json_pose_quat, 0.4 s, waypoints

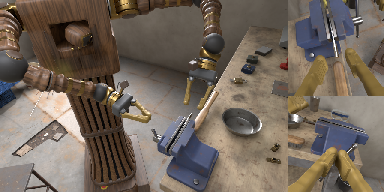R 450 214 116, 70 69 -17, 70 -71 0, 0. L 459 382 149, 46 -45 -77, -71 -71 0, 32. Camera 930 130 609, -77 13 -63, 22 97 -7
{"right": {"position": [0.450, 0.214, 0.116], "rotation": [0.243, -0.708, -0.292, -0.594], "gripper": 0.000}, "left": {"position": [0.459, 0.382, 0.149], "rotation": [0.129, 0.868, -0.361, 0.316], "gripper": 0.032}}

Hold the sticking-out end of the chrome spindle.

{"right": {"position": [0.454, 0.218, 0.113], "gripper": 0.001}, "left": {"position": [0.468, 0.374, 0.138], "rotation": [0.128, 0.868, -0.361, 0.316], "gripper": 0.028}}
